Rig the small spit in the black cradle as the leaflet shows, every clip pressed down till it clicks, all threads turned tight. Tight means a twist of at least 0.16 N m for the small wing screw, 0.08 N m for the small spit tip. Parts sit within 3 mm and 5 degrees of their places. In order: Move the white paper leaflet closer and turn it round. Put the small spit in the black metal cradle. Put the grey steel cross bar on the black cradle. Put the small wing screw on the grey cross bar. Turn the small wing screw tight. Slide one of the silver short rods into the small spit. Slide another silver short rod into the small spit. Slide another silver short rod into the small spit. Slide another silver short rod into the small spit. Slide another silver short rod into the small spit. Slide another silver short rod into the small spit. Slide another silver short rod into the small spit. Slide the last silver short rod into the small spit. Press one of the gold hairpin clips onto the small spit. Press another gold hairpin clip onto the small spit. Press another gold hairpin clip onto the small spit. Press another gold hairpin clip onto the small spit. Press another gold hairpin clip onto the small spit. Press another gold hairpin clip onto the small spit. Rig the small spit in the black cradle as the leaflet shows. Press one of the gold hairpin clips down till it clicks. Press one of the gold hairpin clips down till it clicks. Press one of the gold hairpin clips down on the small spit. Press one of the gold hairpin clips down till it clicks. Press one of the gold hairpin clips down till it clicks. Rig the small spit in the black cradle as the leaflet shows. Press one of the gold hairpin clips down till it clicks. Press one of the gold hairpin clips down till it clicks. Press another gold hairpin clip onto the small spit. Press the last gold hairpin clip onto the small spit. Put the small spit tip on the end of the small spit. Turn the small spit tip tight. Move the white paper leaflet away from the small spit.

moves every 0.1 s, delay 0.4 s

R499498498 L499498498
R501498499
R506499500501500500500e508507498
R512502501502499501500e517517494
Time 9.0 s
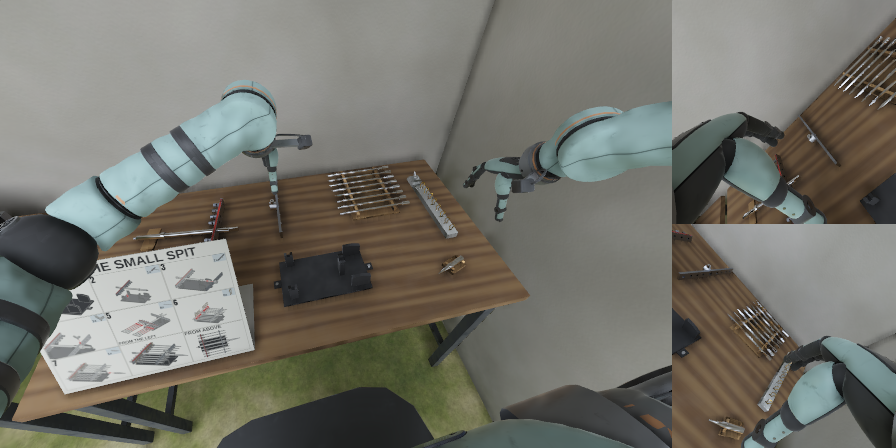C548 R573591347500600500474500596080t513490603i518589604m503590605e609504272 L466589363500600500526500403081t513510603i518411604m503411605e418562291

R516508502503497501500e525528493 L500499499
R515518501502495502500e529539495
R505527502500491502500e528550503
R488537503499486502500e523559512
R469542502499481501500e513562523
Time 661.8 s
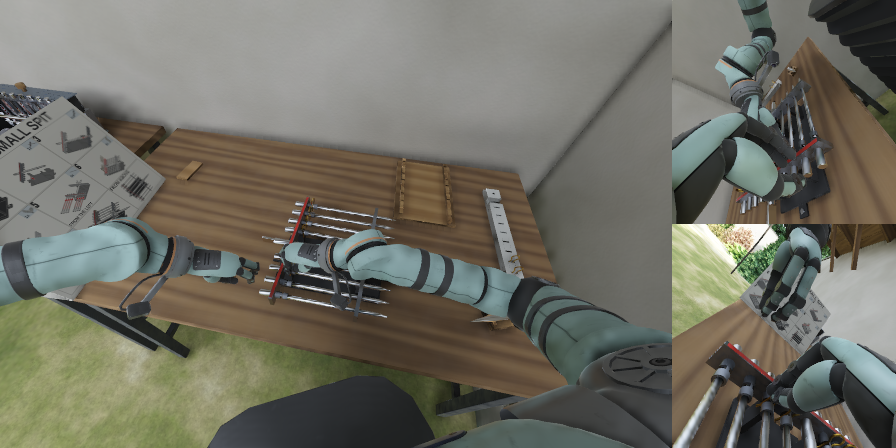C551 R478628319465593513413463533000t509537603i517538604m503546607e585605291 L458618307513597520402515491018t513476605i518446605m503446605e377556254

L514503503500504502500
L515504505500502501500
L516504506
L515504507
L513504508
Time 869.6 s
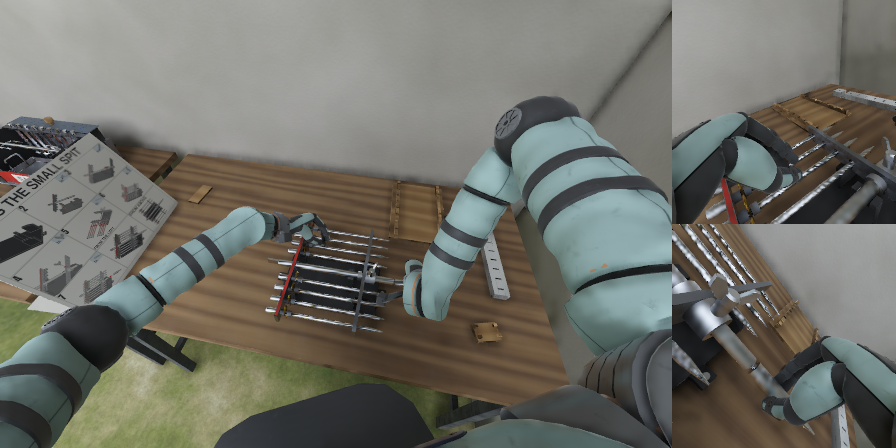C549 R547650331510599510518489598019t514523604i515555605m504555606e564545325 L494634351560578484461511409003t513469605i518453605m503453605e419593276

R500490499504500499500
R501484498507500499500
R502479500510500498500
R507475505512500497500e507494499
R513471511512500497500e519491496
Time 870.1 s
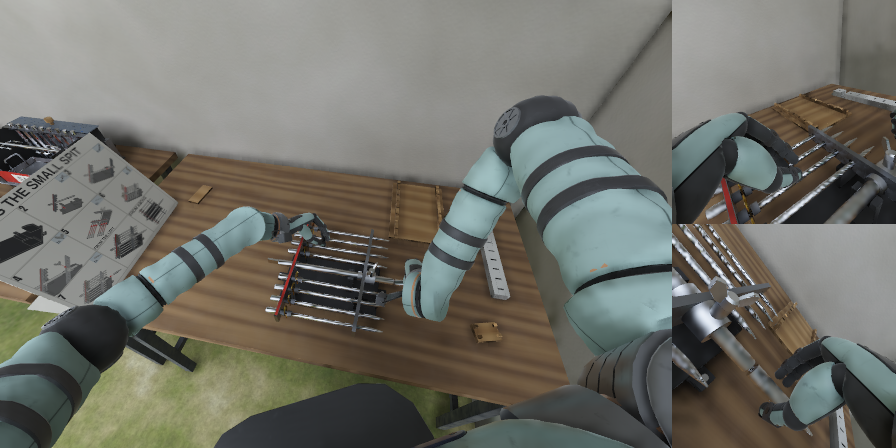C549 R547649331511599512517487598030t513518604i517561605m504561605e564545325 L494634351560578484461511409003t513469605i518453605m503453605e419593276

R518469515512500498500e529488493
R521468517513500498500e534486491
R522468518513500498500e534487488
R520470518512500498500e535488486
R515477513509500498500e526493488
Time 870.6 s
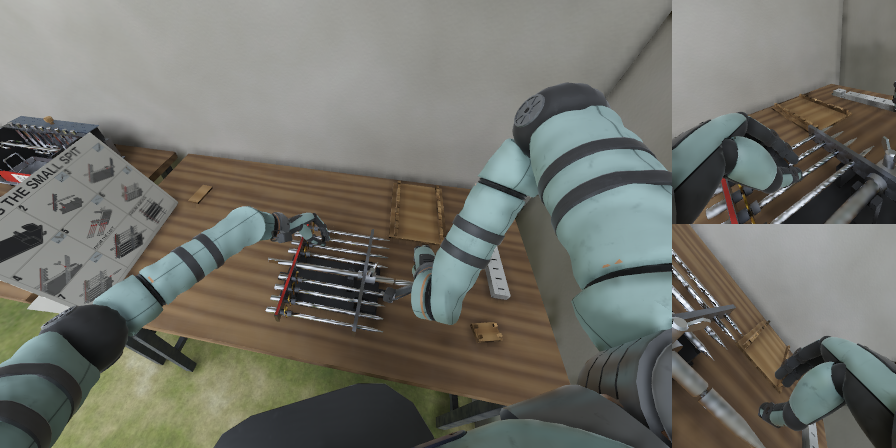C549 R551636335514594531517467593030t513518604i517561605m504561605e569541324 L494634351561578484461511409003t513469605i518453605m503453605e419593276

R510484508506500498500e516494492
R504491504e507497496
hold
hold
hold
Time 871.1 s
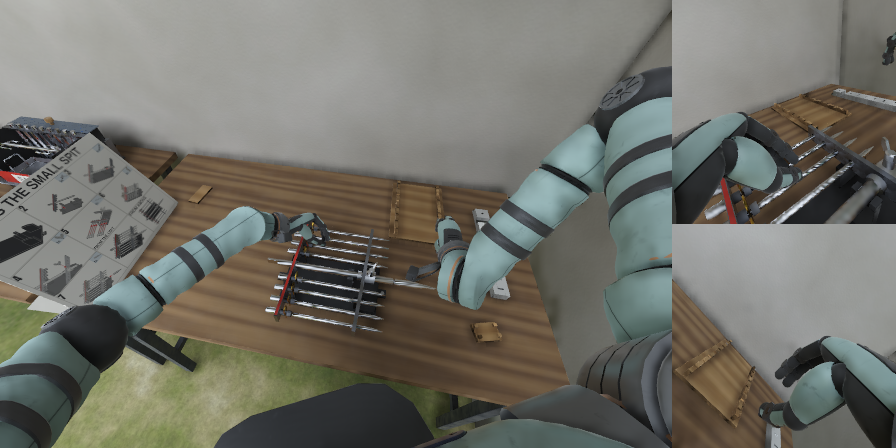C549 R561621345517586548515449585030t513518604i517561605m504561605e586534318 L494634351560578484461511409003t513469605i518453605m503453605e418593276

hold
R499498498501501501500
R498499499501502504500
R496500499501504509500
R494500500502506514500e501504500
R493500500503508518500e500503501
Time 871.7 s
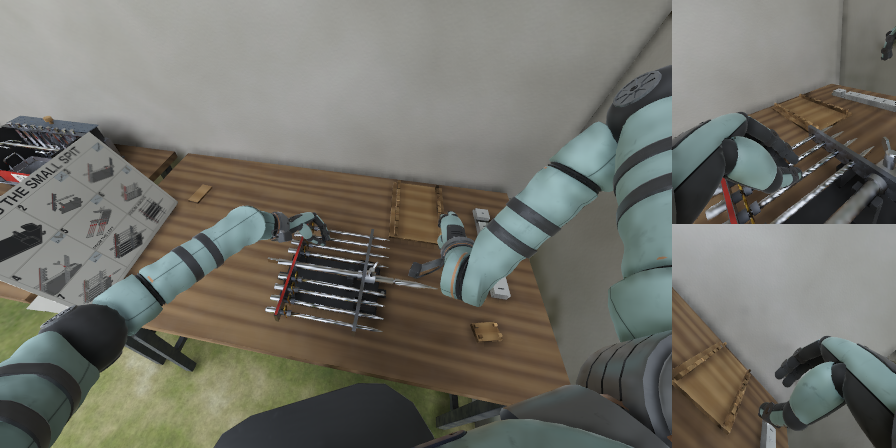C549 R562620345518585550515448584030t513518604i517561605m504561605e588533316 L494634351560578484461511409003t513469605i518453605m503453605e418593276

R492499500504511523500e502505500
R491499501504513527500e504505499
R491499502505515531500e504507499
R491498503506518535500e505508499
R492497504507521538500e506508498
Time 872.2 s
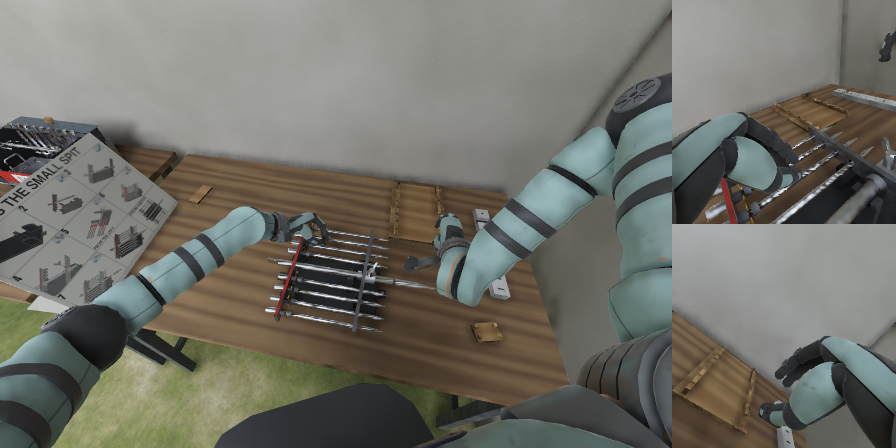C549 R559621346505586551533450580030t513518604i517561605m504561605e589535316 L494634351560578484461511409003t513469605i518453605m503453605e418593276

R493495504508524541500e508510497
R494494504508526544500e507508497
R497495505509528546500e506509497
R500495505510531548500e508510496
R503494504511533549500e509510495
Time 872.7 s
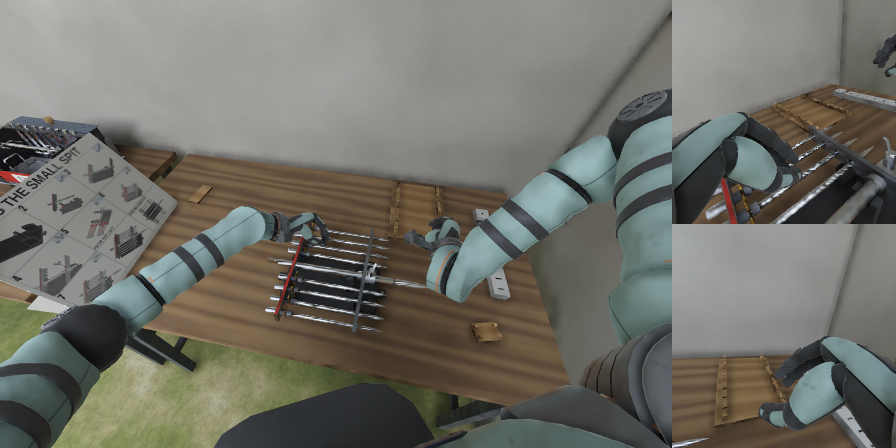C549 R554620349472572564580480557030t513518604i517561605m504561605e592539315 L494634351560578484461511409003t513469605i518453605m503453605e418593276

R505495503511535550500e509511494
R507496502511538551500e511509493
R508498501512539551500e511509493
R509499499512541551500e509508493
R508501498512542551500
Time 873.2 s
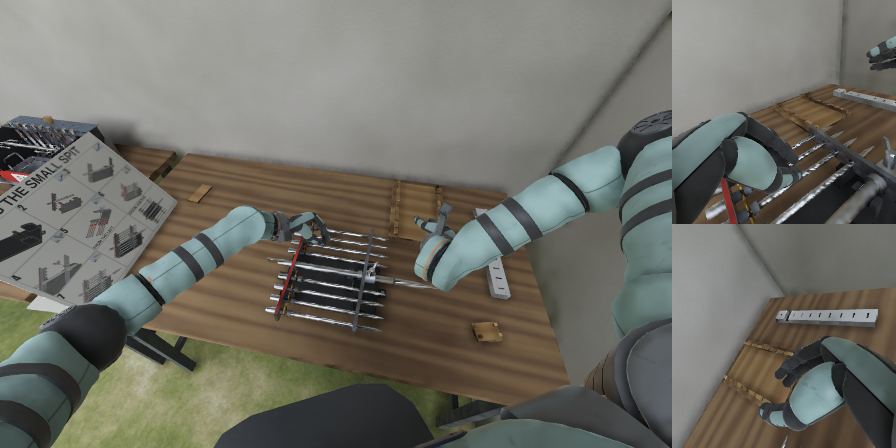C549 R553616352471528591583555510030t513518604i517561605m504561605e597544313 L494634351560578484461511409003t513469605i518453605m503453605e418593276

R507502497512543549500
R505502497512543548500
R502502497511543547500
R500501497511543546500
R499500498511542544500
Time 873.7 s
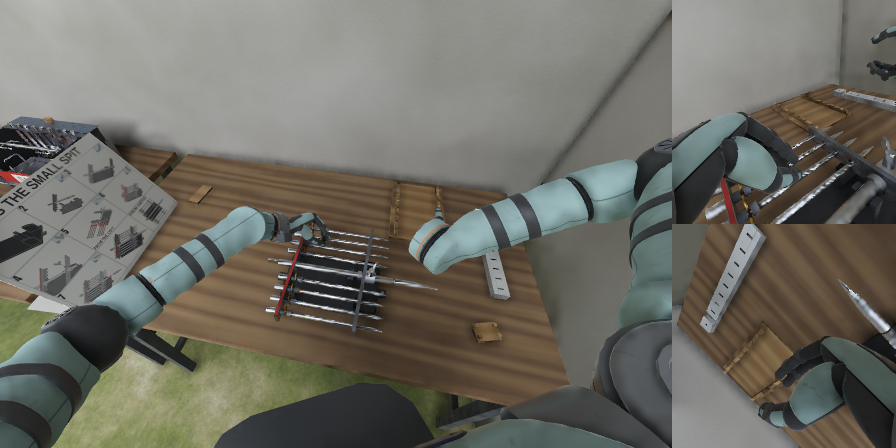C549 R560616354534506594496600495030t513518604i517561605m504561605e603549309 L494634351560578484461511409003t513469605i518453605m503453605e418593276

R497499499510540542500
R495497501509539540500
R494495503509538537500
R494494504508535534500
R494492504508533532500
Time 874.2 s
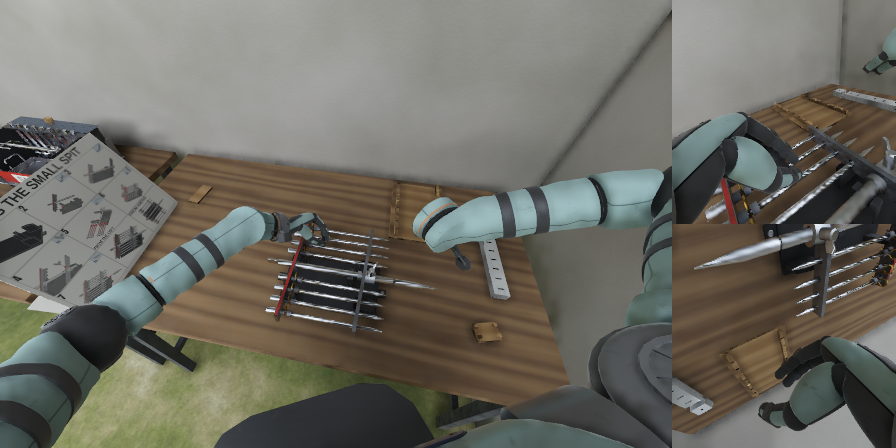C549 R563619351575545548435558548030t513518604i517561605m504561605e608552304 L494634351560578484461511409003t513469605i518453605m503453605e418593276

R495491505507530530500e507504492
R496491505506527527500
R497491505505524523500
R497490505504520519500
R498491504504517516500
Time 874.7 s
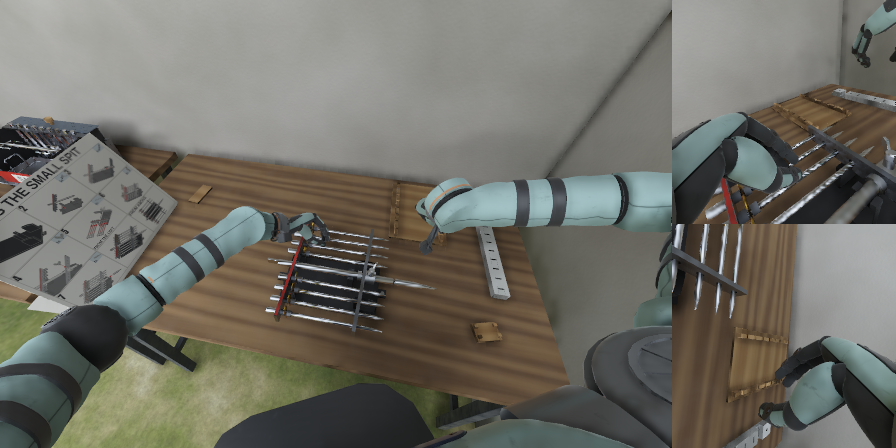C549 R559619352548587512464507593030t513518604i517561605m504561605e612553300 L494634351560578484461511409003t513469605i518453605m503453605e418593276

R499493503503513513500
R499494502502509509500
R499495501502506505500
R499497500501503503500
hold
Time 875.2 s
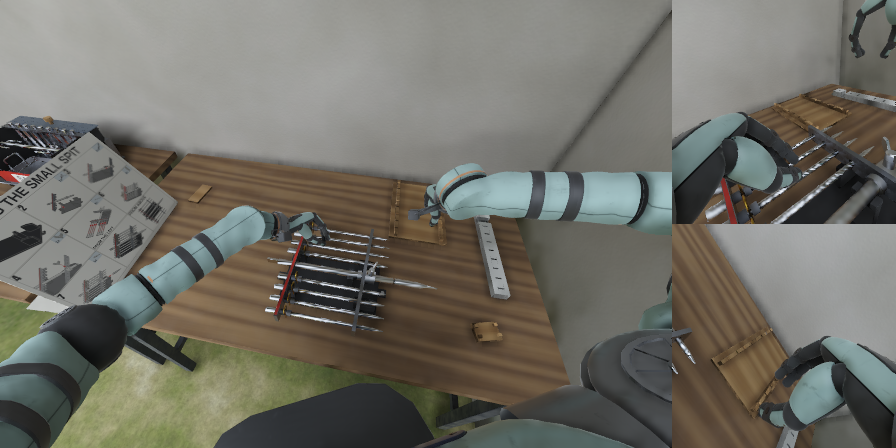C549 R556614356511599507507492599030t513518604i517561605m504561605e615553297 L494634351560578484461511409003t513469605i518453605m503453605e418593276

hold
R497502494
R495508488
R492516480
R490522473
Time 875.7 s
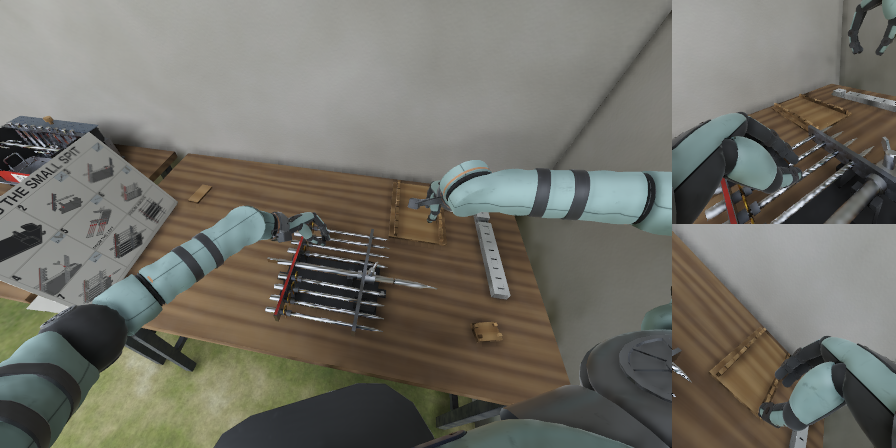C549 R556613357501600508518492598030t513518604i517561605m504561605e616552296 L494634351560578484461511409003t513469605i518453605m503453605e418593276

R488526468500500499500
R486529466
R486529466
R488529469
R491527475
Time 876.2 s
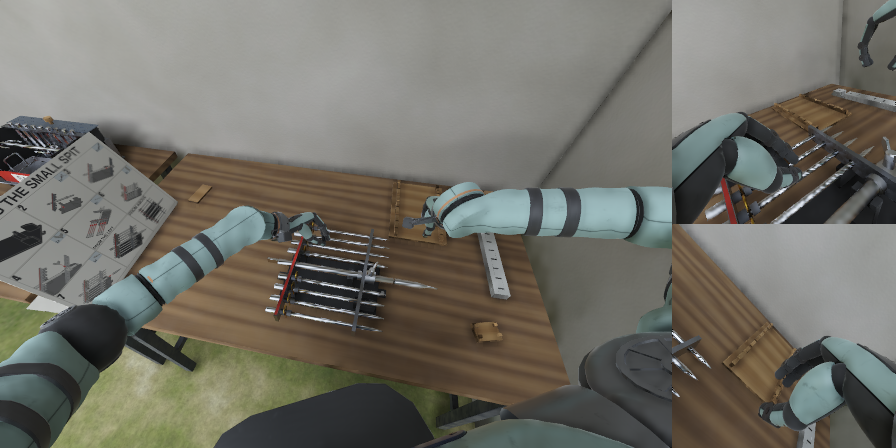C549 R553620349501600508518491598030t513518604i517561605m504561605e615557296 L494634351560578484461511409003t513469605i518453605m503453605e418593276

R494524483
R496521491
R498517497
R500511498
R500505499
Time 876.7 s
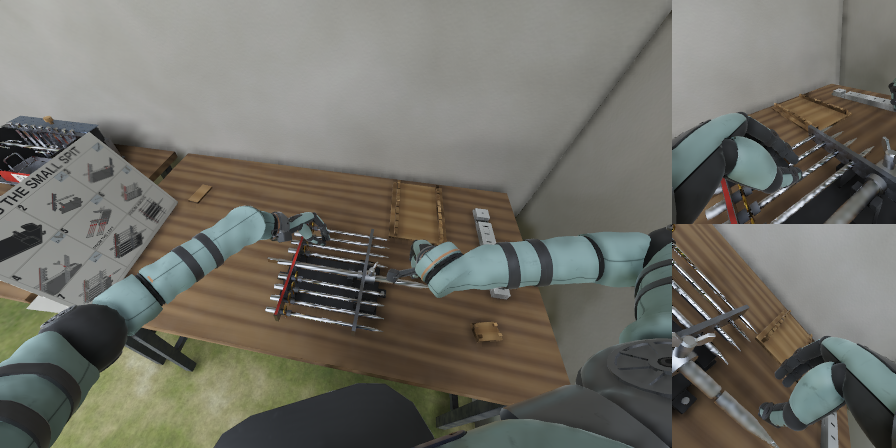C549 R547637333502600509518491598030t513518604i517561605m504561605e612572295 L494634351560578484461511409003t513469605i518453605m503453605e418593276

R499502499
hold
hold
hold
R500500499
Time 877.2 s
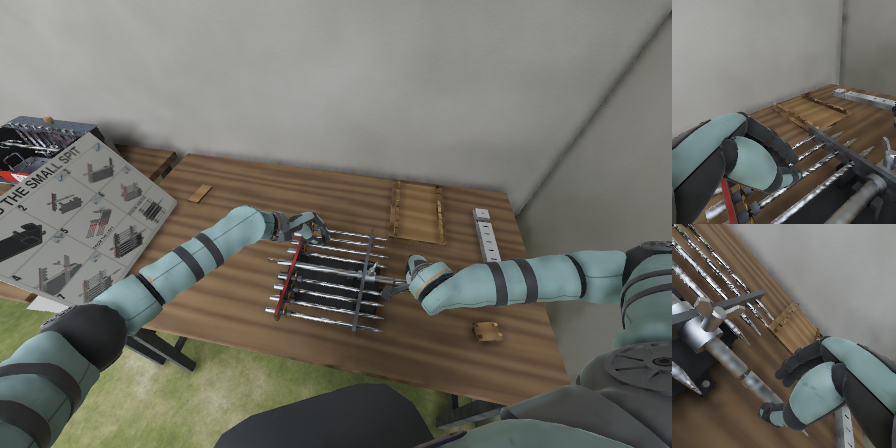C549 R546646330502600508518492598030t513518604i517561605m504561605e611578294 L494634351560578484461511409003t513469605i518453605m503453605e418593276

R500502499501499500500
R499506499
R499508498
R499508495
R498506493
R498504493
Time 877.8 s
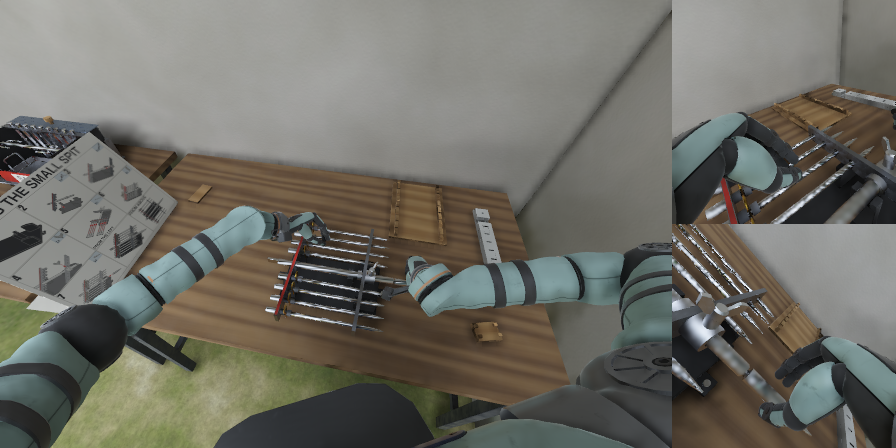C549 R546647331502600509518491598030t513518604i517561605m504561605e611579293 L494634351560578484461511409003t513469605i518453605m503453605e418593276

R498502494
hold
hold
hold
R498498492
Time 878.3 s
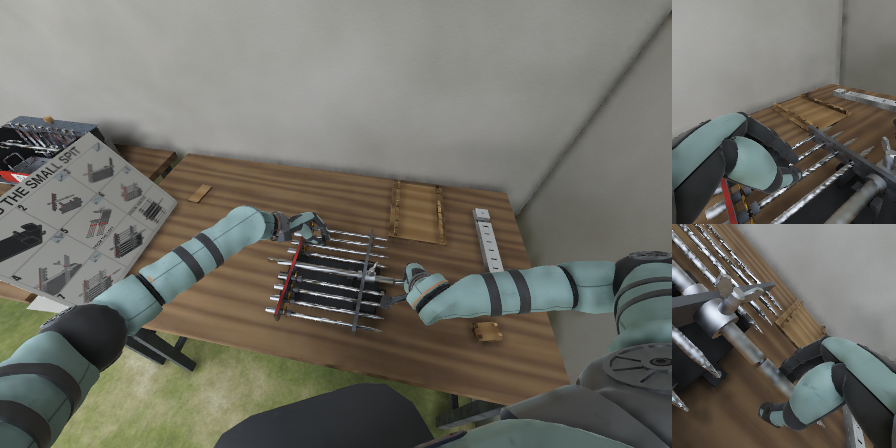C549 R546652329502600509517491598030t513518604i517561605m504561605e610582292 L494634351560578484461511409003t513469605i518453605m503453605e418593276

R497500487i500499500
R498503490e498504499
R499506494i500494500m500496499e497503501
R499509496i500492499e496504500
R499512497i500491499
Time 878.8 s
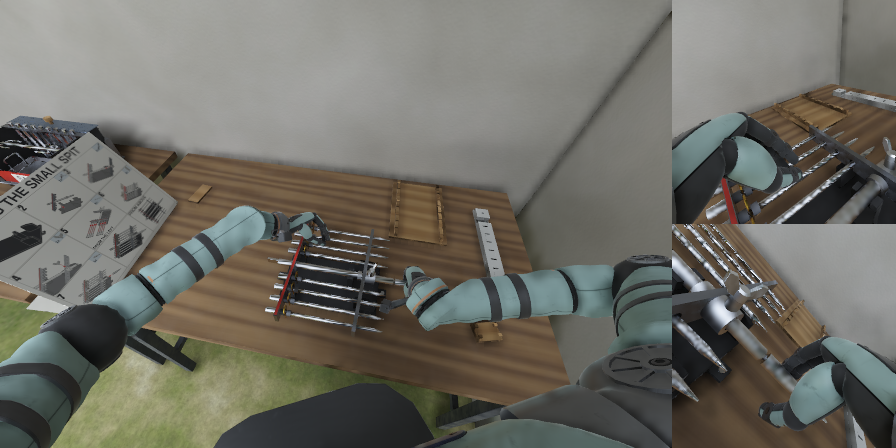C549 R545652326502600509517491598032t513518604i518564605m504563606e610583291 L494634351560578484461511409003t513469605i518453605m503453605e418593276

R499513498i500490499m499500500
R500513499m500501500
R500511499i500492499
R500510499
R501507503i500494500
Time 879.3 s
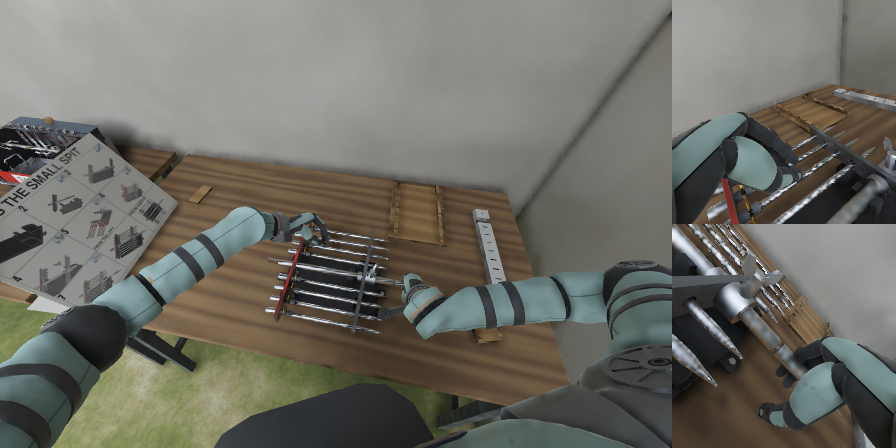C549 R545658325502600509518491598031t513518604i518563605m504560605e609586291 L494634351560578484461511409003t513469605i518453605m503453605e418593276

R502501507
R501489505i500498500
R500479501i500503500e504489505
R499476497i500505500e504489504
R498478494e504492501
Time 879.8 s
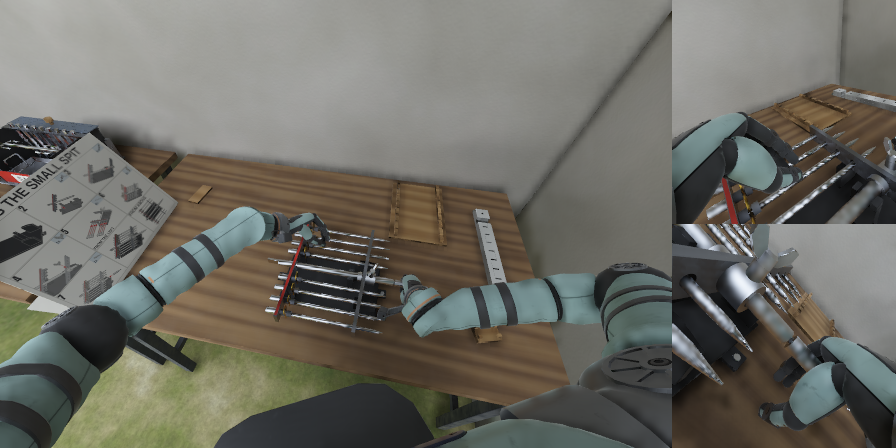C549 R546663328502600509518491598028t513518604i518556605m504561605e607588291 L494634351560578484461511409003t513469605i518453605m503453605e418593276

R497487490i500503500e502498499
R497497487
R498503490i500499500
R499506494m500497500
R499509496i499493500m500496500
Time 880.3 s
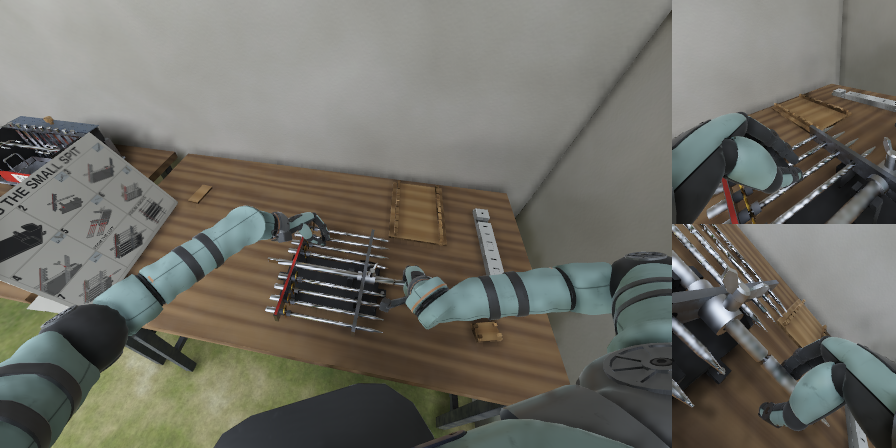C549 R546653328502600509517491598029t513518604i518560605m504561605e609583292 L494634351560578484461511409003t513469605i518453605m503453605e418593276

R499511497i499492500m500498500
R499513499i499491500
R499513499i500490499m500501500
R500512499i500492499
R500511498i500492499
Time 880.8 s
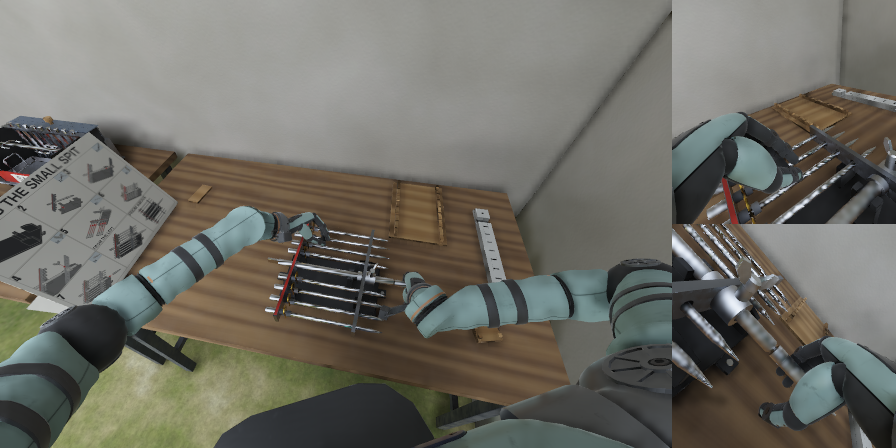C549 R545656325502600509518491598032t513518604i518566606m504560606e609585291 L494634351560578484461511409003t513469605i518453605m503453605e418593276

R499508497
hold
hold
R499501494i500496500
hold
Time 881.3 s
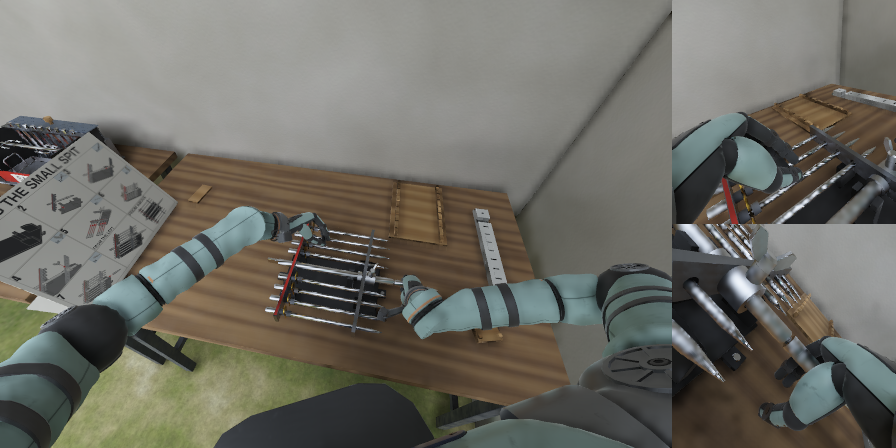C549 R545662327502600509518491598029t513518604i517560605m504561605e608588290 L494634351560578484461511409003t513469605i518453605m503453605e418593275

R499501498i501497500
R501500504e497497505
R501494506
R500483504i500500499
R499477500i499503500
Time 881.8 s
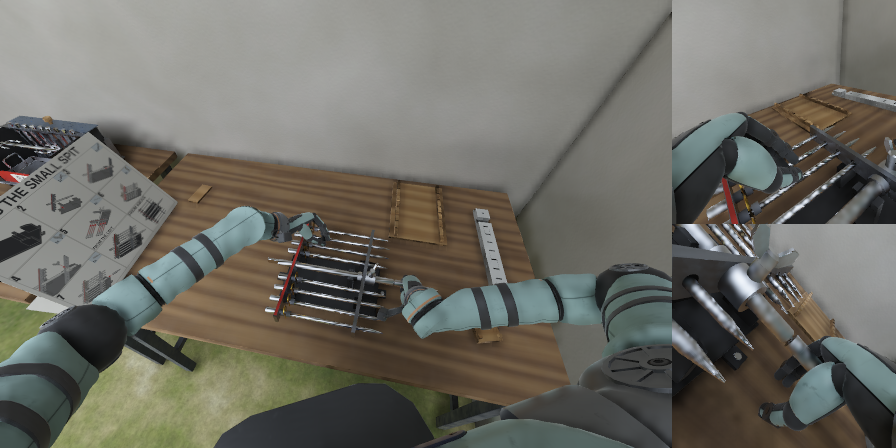C549 R545662326501600508518492598029t513518604i517559605m504561605e607588290 L494634350560578484461511409003t513469605i518453605m503453605e418593275

R499477496i499504500
R498482492
R498492487i500502500
R497500488
R498505492m500498499e497504501
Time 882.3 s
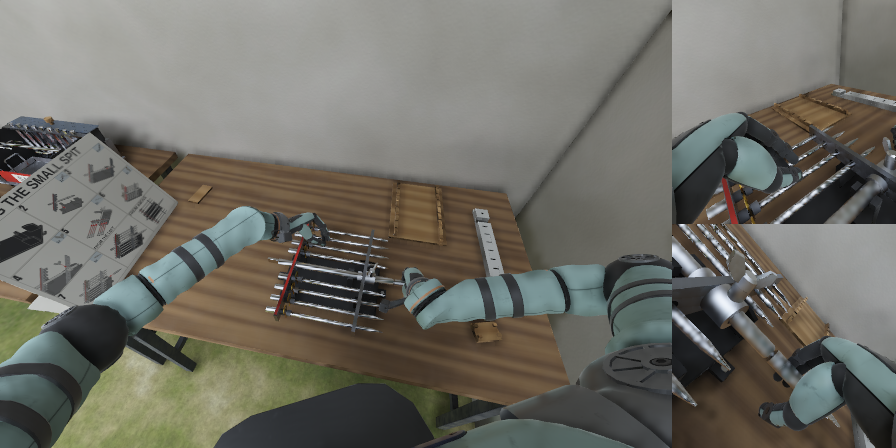C549 R546655329502600509517491598028t513518604i518558605m504561606e609584292 L494634351560578484461511409003t513469605i518453605m503453605e418593276

R499508495i500494500
R499510497i500492499m500497499
R499512498i500491499m500499500
R499513499i500491499
R499512499i500492499
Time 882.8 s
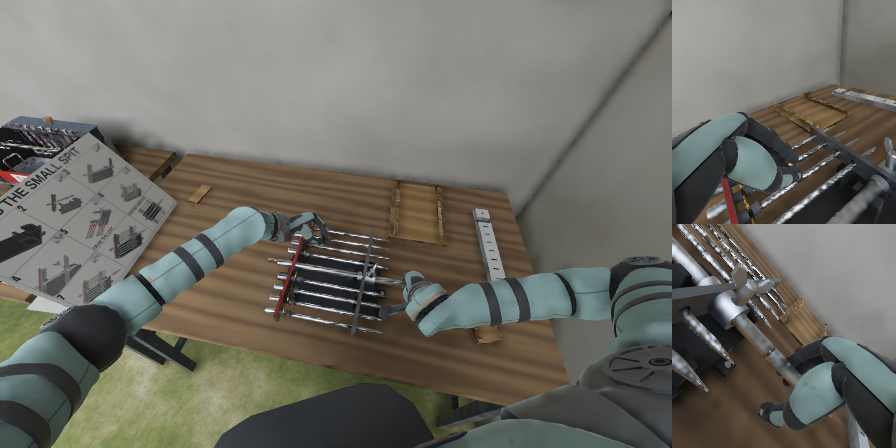C549 R545654325502600509518491598033t513518604i518566605m504562605e609584291 L494634351560578483461511409003t513469605i518453605m503453605e418593275

R500512499i500493500
R500510502
R501505506
R501495506
R500483503i500501500e502490505
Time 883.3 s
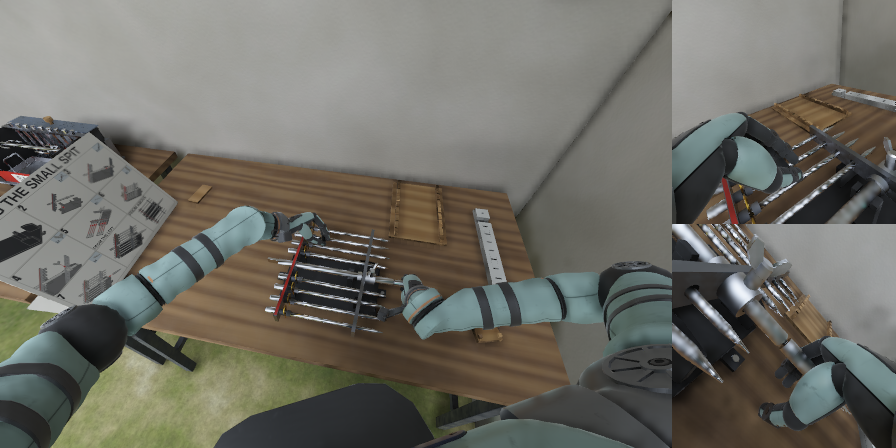C549 R545660326502600509518490598030t513518604i518561605m504560605e608587291 L494634351560578484461511409003t513469605i518453605m503453605e418593276

R499477499i500504500e504488504
R499477496i500505500e505489502
R498483492
R497492488
R498500488
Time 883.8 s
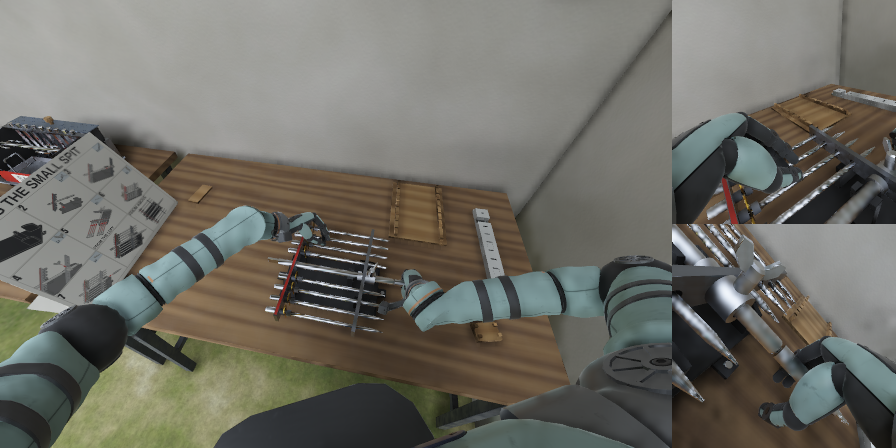C549 R546658329502600509517491598027t513518604i518556605m504560605e608585293 L494634351560578484461511409003t513469605i518453605m503453605e418593276

R498504492
R498507495i499494500
R499510497i499493500m500497499
R499512498i500492500m500499500
R499514499i500491499
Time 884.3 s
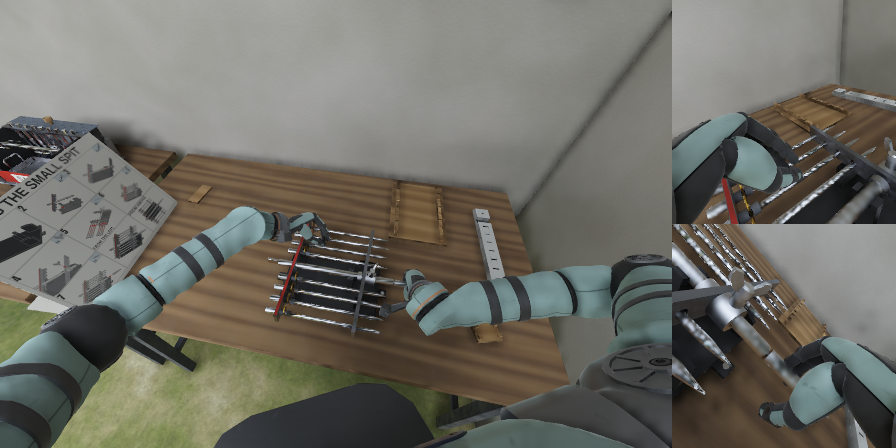C549 R545653325502600509517491598034t513518604i518566605m503563606e609583291 L494634351560578483461511409003t513469605i518453605m503453605e418593275

R500513499i500491499
R500512499i500492499
R500509501
R501504506500500500500e497498505
R501496507e499494506
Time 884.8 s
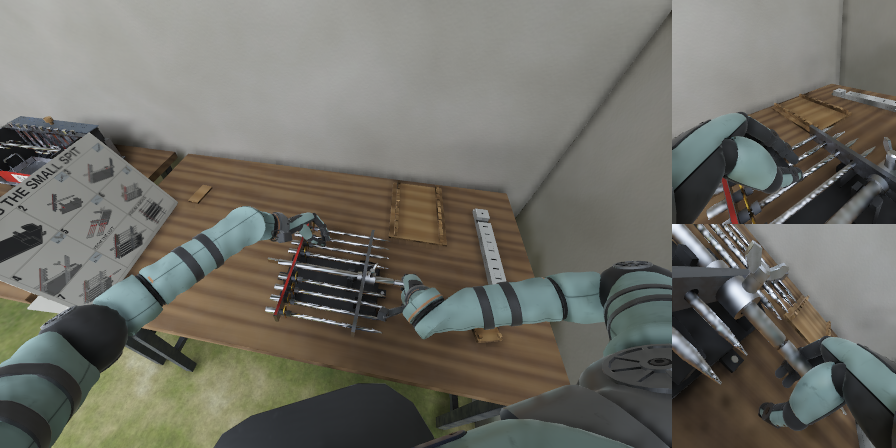C549 R545659326502600509518491598030t513518604i518562605m504560605e608587291 L494634351560578484461511409003t513469605i518453605m503453605e418593276

R500484503i500501500e502491504
R499477498i500504501e505490502
R499476496i500505501e505490501
R498482492
R497491488i500502500
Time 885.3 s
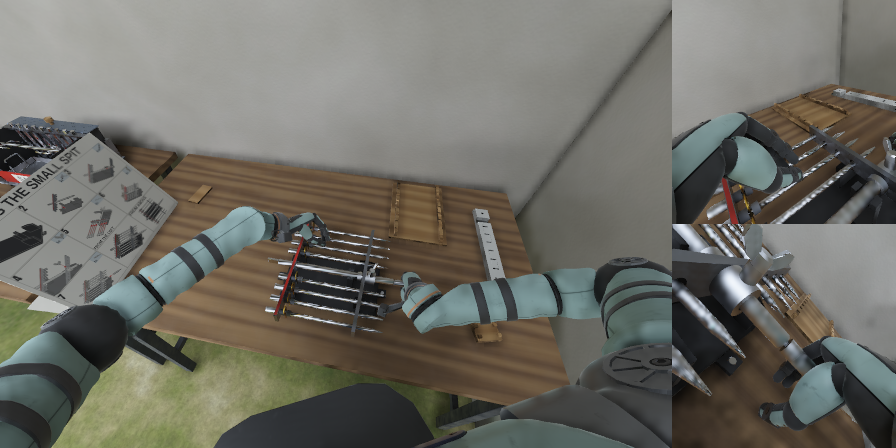C549 R546661329502600509518491598027t513518604i518555605m504560605e607586293 L494634351560578484461511409003t513469605i518453605m503453605e418593276

R498500489
R498505492m500498499
R498508495i500494499
R499510497i500493499m500497499
R499512498i500492499m500499500
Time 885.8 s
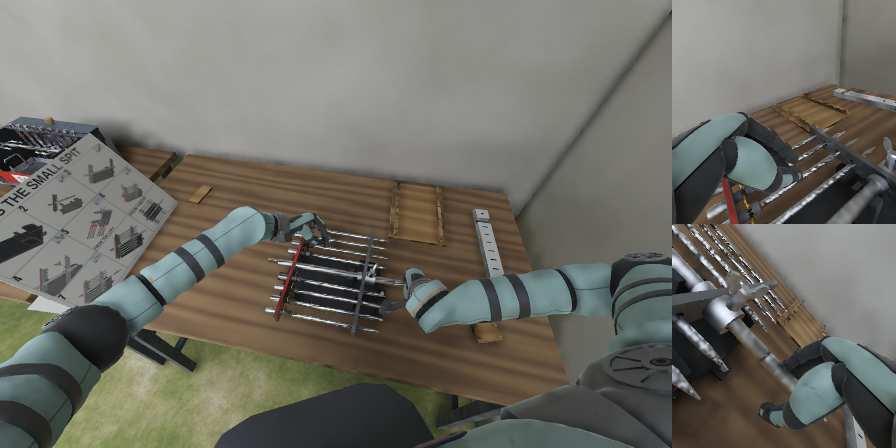C549 R545653326502600509518491598033t513518604i518565606m503563606e609583292 L494634351560578483461511409003t513469605i518453605m503453605e418593276

R499514499i499492499
R500513499i499492499m500501500
R500511499
R500509498i500494500
R499505496
